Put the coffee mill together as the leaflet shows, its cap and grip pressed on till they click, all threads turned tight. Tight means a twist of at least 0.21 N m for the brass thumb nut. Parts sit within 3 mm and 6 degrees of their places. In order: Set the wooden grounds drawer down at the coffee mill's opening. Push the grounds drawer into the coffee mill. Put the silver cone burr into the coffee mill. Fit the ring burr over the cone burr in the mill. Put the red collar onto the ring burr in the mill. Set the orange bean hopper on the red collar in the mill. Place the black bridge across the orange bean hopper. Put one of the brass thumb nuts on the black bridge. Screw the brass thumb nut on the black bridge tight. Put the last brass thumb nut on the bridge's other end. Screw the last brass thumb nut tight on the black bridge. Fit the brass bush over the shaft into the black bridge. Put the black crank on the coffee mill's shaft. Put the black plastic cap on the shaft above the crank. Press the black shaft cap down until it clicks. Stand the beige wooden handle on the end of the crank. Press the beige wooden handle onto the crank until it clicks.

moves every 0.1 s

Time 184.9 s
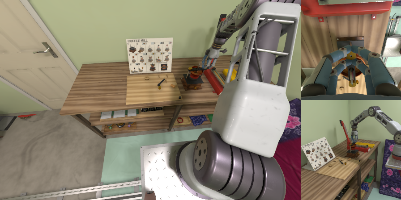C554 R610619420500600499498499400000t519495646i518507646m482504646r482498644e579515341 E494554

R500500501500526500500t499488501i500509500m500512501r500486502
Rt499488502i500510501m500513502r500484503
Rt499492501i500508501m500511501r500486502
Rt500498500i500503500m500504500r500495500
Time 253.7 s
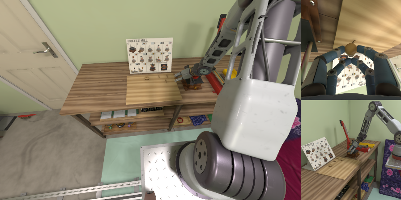C554 R556633406460577551412484455024t518480646i518520646m482506646r482495646e569502335 E494554

R523451500495531517500
R523452500494531517500
R523456500493530518500
R523461500493530518500
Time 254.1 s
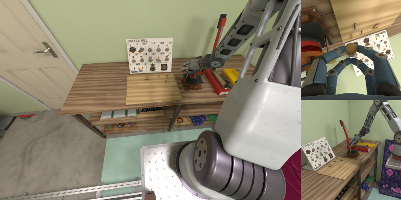C554 R566613406466572560409459498024t518480646i518520646m482506646r482495646e570490322 E494554

R523469500493530518500
R523476500493530519500
R523484500493529520500
R522490500492528521500
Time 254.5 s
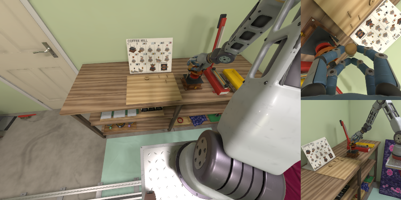C554 R576604406473570566431438537024t518480646i518520646m482506646r482495646e571484314 E494554

R522495500492528521500
R522498500493528522500
R522500500493528522500
R523500500494527522500
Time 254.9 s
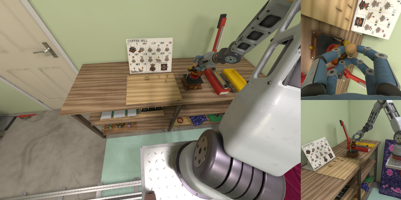C554 R585603406477569569473428564024t518480646i518520646m482506646r482495646e574484313 E494554

R522501500494527522500
R523501500494527523500
R522500500495527523500
R523500499496527524500
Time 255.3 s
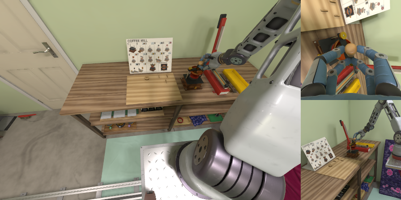C554 R595603406482568571523432570024t518480646i518520646m482506646r482495646e578485312 E494554

R522500500496526524500
R523501500496526524500
R522500500496526524500
R523500500497526524500
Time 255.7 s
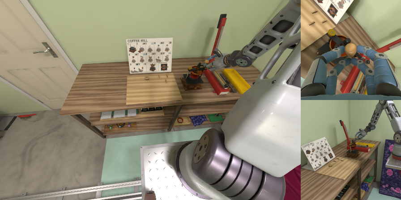C554 R604603406485566574568452556024t518480646i518520646m482506646r482495646e582486312 E494554

R523500500497526524500
R523500500497526524500
R521500500497525524500
R520500500498524522500
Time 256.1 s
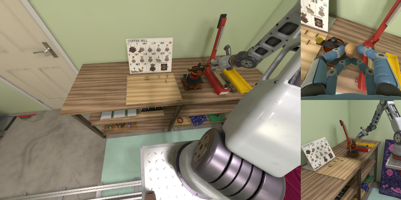C554 R613603406489564576595483528024t518480646i518520646m482506646r482495646e586488312 E494554

R517500500498520518500
R513500500498515514500
R507500500499508508500
hold
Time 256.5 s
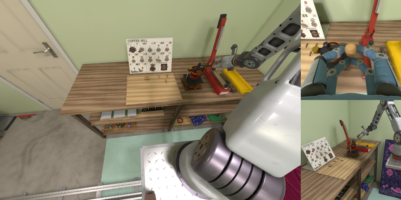C554 R618603406492564576599500510024t518480646i518520646m482506646r482495646e588489311 E494554

hold
hold
R499500510
R498500519
R498501525
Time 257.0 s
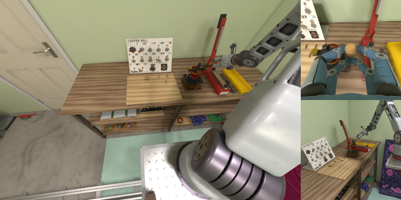C554 R618603410492564576599500510024t518480646i518520646m482506646r482495646e588490313 E494554

R498500522
R499500514
hold
R500500501
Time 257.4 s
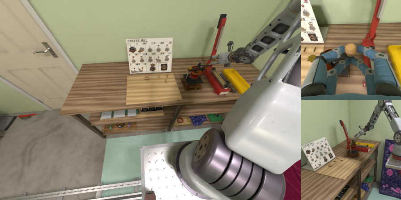C554 R617603416492564576599500510024t518480646i518520646m482506646r482495646e587492316 E494554

hold
hold
hold
R500501500
R500503500
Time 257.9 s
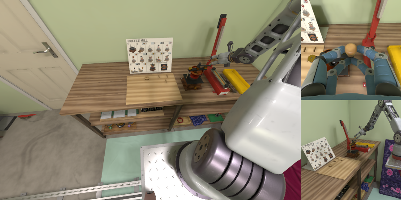C554 R617604416492564576599500510024t518480646i518520646m482506646r482495646e587492316 E494554

R500505500
R500506500
R500506500
R500506500
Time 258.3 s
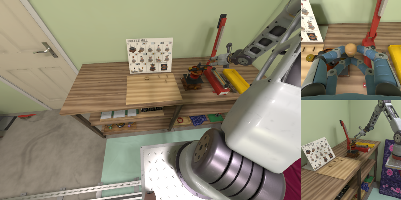C554 R617606416492564576599500510024t518480646i518520646m482506646r482495646e588494317 E494554

R500506500
R500507500
R500507499
R500506500
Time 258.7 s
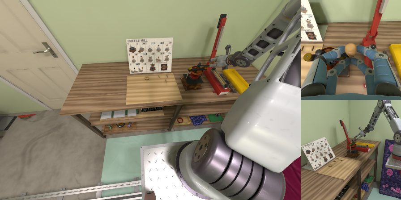C554 R617609416492564576599500510024t518480646i518520646m482506646r482495646e589495319 E494554

R500505500500501501500
R500506500
R500506499
R500505500
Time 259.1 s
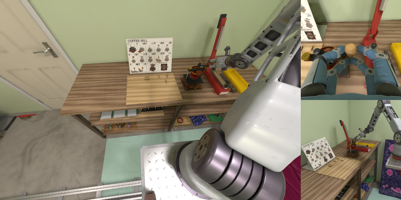C554 R617611416492564576600501509024t518480646i518520646m482506646r482495646e590496320 E494554

R500503500
hold
hold
R500501503500497500500
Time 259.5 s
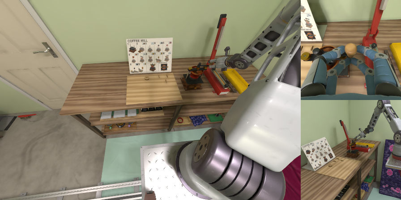C554 R617611416492564577600501510024t518481646i518520646m482506646r482495646e590497320 E494554

R500501505499494500500
R500501504499495500500
Rt500508497i500488497m500487494r500513494
R500501501t500503499i500496499m500496498r500505498
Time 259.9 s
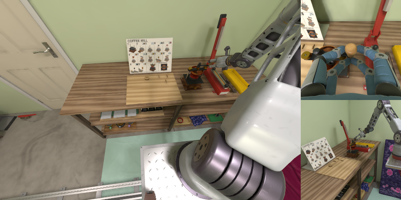C554 R617611417488564576599501515024t518481646i518521646m482506646r482495646e591498320 E494554

Rt500499500i500499500m500501500r500499500
Ri500500499
Rt500499500r500499500
Rt500499500i500501500m500501500
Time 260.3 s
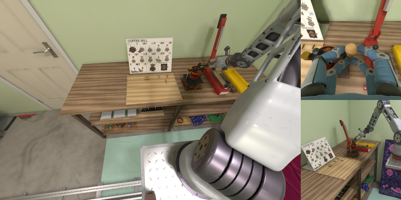C554 R617612417488564576599501515028t518479646i518523646m482507647r482493647e591498321 E494554

Rt500497500i500502500m500503500r500498500
Rt500493500i500507500m500508499r500492499
Rt500490501i500510501m500514500r500485500
Rt500493500i500507500m500516500r500483500
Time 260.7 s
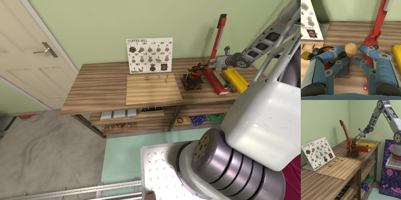C554 R617612417488565575599501515044t518470647i518530646m482517646r482483646e591498321 E494554

Rt500498500i500503500m500513500r500487500
Rt500501500i500499500
Rt500502500
Rt500502500i500498500
Rt500502500i500497500
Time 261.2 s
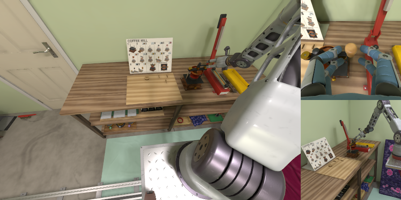C554 R617612417488565575599501515042t518472646i518530646m482527646r482473646e591498321 E494554

hold
hold
R500494500t500501500m500499500r500501500
R500487500t500504500i500496500m500496500r500504500
R500484499500500498500t500505500i500496500
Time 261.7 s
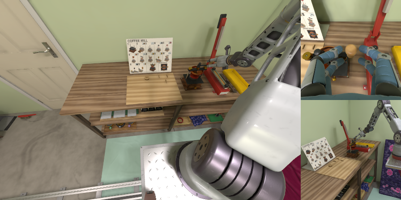C554 R617609417488565575599501515038t518474646i518527646m482526646r482474646e590497320 E494554

R499486500500501496500t500504500i500496500m500496500r500504500
R499491500500504493500t500504500i500496500m500496500r500504500
R499495500500506489500t500504500i500496500m500496500r500504500
R498499499498507487500t500504500i500496500m500496500r500504500
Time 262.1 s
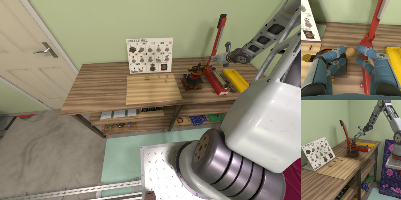C554 R617605417498565576599491510027t518479646i518522646m482521646r482479646e586493318 E494554

R498499500496507486500t500504500i500496500m500496500r500504500
R499499500494506487500t500504500i500496500m500496500r500504500
R499499500492506488500t500504500i500496500m500496500r500504500
R499499500490505490500t500504500i500496500m500496500r500504500
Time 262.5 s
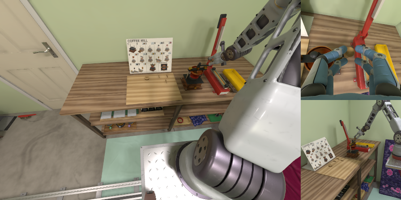C554 R618605417517569570596473503017t518485646i518518646m482517646r482484646e579490318 E494554

R499499500488504492500t500504500i500496500m500496500r500504500
R499499500490503496500t500504500i500496500m500496500r500504500
R499499500494501499500t500504500i500496500m500496500r500504500
Rt500504500i500496500m500496500r500504500
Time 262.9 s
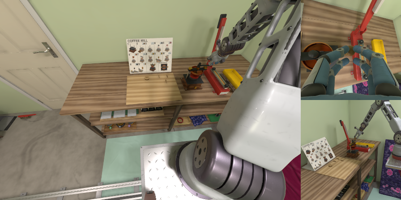C554 R617605417525576560594467503007t518490646i518513646m482512646r482488646e575489319 E494554

Rt500504500i500496500m500496500r500504500
Rt500502500i500496500m500496500r500504500
Rt500499500i500495500m500496500r500504500
Ri500495500m500496500r500504500
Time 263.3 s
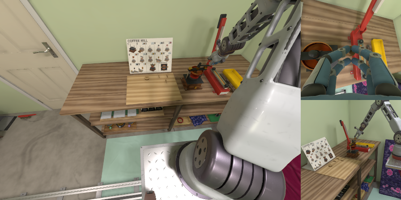C554 R617605417525577559594467503000t518492647i518508646m482508646r482493646e575489319 E494554

R500502500t500503499i500497499m500497499r500503499
R500504500t500516493i500481489m500480489r500520489
R500506500t500529482i500464472m500462471r500538471
R500506500t500535473i500455459m500454458r500546457
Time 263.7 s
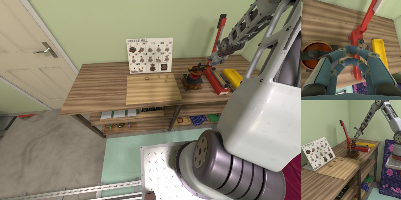C554 R617606417524577559594467503000t519495646i518504645m482505645r482495645e575490320 E494554

R501507500t500528480i500462469m500461468r500539468
R501509500t500534472i500455457m500454456r500545456
R501511500t499536470i500454454m500453453r500547453
R501512499i500453455
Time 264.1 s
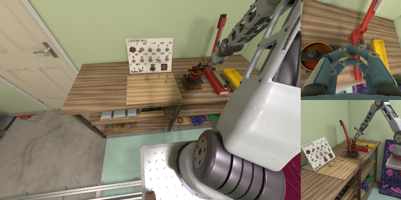C554 R617607417524576561594467503000t519496645i518504644m482505645r482496645e576490321 E494554

R501514498t499536471
R500511499
R500513499
R500515499
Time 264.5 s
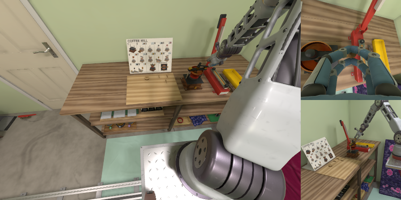C554 R617608417525575561594467503000t519496644i518505644m482505645r482496645e576491322 E494554

R500517499
R500501501500500500500t499533475i500455460m500455459r500545459
R500500499498500500500t499530479i500458466m500458465r500542465
Rt500528481i500460469m500460468r500540468
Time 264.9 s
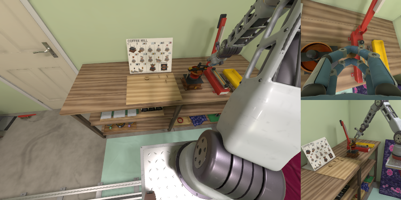C554 R617608417525575562594467502000t519496644i518505644m482505645r482496645e576491321 E494554

Rt500529480i500460468m500459467r500541467
Rt500530479i500459467m500458466r500542465
Rt500531478i500458465m500458464r500542464
Rm500457464
R500495499498500501500t500521485i500468476m500467475r500533475
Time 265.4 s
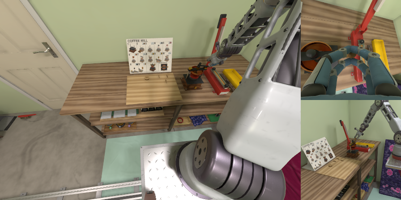C554 R617608417525575561594467503000t519496644i518505644m482505645r482496645e576491321 E494554

R500485498t499495498i500497496m500497495r500503495
R497477491499500500500t499471502i500527502m500527502r500473502
R493473483t500469502i500534503m500533502r500467502
R489474475
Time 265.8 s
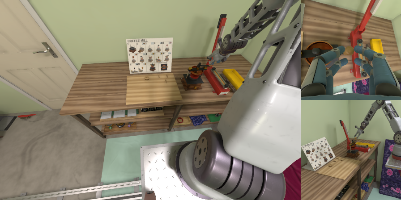C554 R616601414525576560594467503021t518478646i518515645m482516645r482484645e573485315 E494554

R487477472
R487482473
R489486477
R493492486
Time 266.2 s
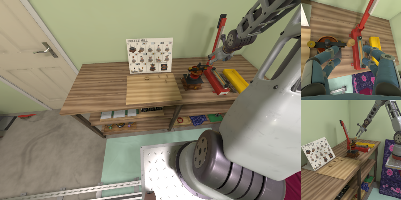C554 R611592403525576560594467503059t519462646i518537646m482538646r482463646e568477304 E494554

hold
hold
hold
R505507508504500503500t500501500i500499500m500499500r500501500
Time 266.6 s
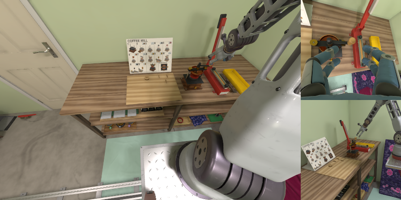C554 R610591401525576560594467503059t519462646i518537646m482538646r482463646e567476303 E494554

R509513516507500506500t500504500i500496500m500496500r500504500
R510516518507500510500t500505500i500495500m500495500r500505500
R508513515505499511500t500505500i500495500m500495500r500505500
R509513513503498511500t500504500i500495500m500495500r500505500
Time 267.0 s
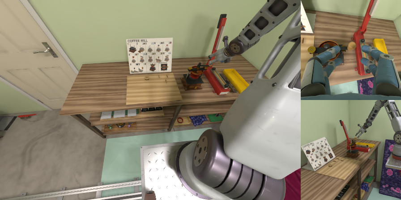C554 R613596408516573566598478501050t519467646i518533646m482534646r482467646e574481309 E494554

R508513513503498511500t500504499i500494499m500494499r500506499
R508512515502498512500t500515496i500478494m500478494r500522494
R509512517500498513500t500500501i500499500m500499500r500501500
R508511513498498511500i500505502m500505502r500495502
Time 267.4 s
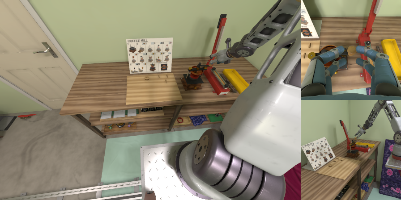C554 R617601414502573568600495504027t519477645i518520644m482520644r482480644e582488314 E494554

R504506505t500493502
Ri500505501r500495501
R500500500
hold
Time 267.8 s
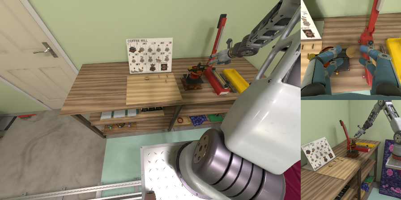C554 R617603415497574567600500505043t519470647i518530647m482530647r482470647e584490316 E494554

R500504500
R500509500
R500515500
R500517500500500501500
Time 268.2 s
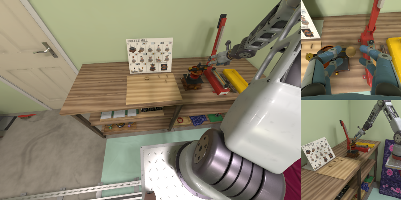C554 R617606415497574567600499505044t519470647i518530647m482530647r482470647e585492317 E494554

R500514500
hold
hold
R500500500
Rt500503500i500496500m500496500r500504500
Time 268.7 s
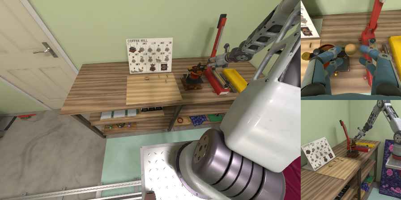C554 R617610415497574567600500505044t519470647i518530647m482530647r482470647e586494319 E494554

Rt500507500i500493500m500493500r500507500
Rt500510500i500490500m500490500r500510500
Rt500511500i500489500m500489500r500511500
Rt500503499i500495499m500495499r500505499
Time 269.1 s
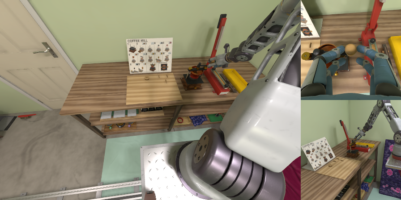C554 R617610415497574567600500505025t519480647i518521647m482520647r482480647e586494319 E494554

Rt500506498i500490497m500491497r500509497
Ri500489496m500492497r500508497
Rt500508498m500493498r500507498
Ri500489497m500496499r500504499
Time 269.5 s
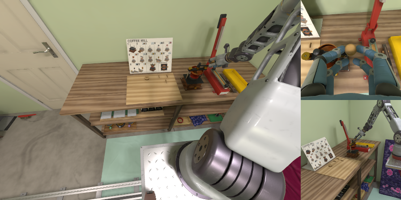C554 R617610415497574567600500505023t519480646i518520646m482511644r482488644e586494319 E494554

hold
hold
R500500503500496500500
R501500506500493500500
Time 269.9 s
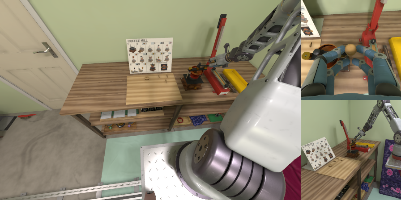C554 R617610416494574567600500508023t519481647i518520647m482510644r482490644e586494319 E494554

R501501505500494500500
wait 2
Rt500505498i500492497
Rt500502499i500497499
Rt500499500i500501500
Rm500501500r500499500
Rt500499500i500501500m500502500r500498500
Rt500499500
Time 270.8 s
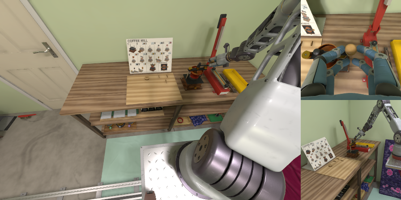C554 R618610417492574567599500512027t519479647i518522647m482511644r482489644e588495320 E494554

Rt500497500i500503500m500504500r500496500
Rt500494500i500506500m500511502r500489502
Rt500493500i500506500m500514502r500486502
Rt500496500m500512502r500488502
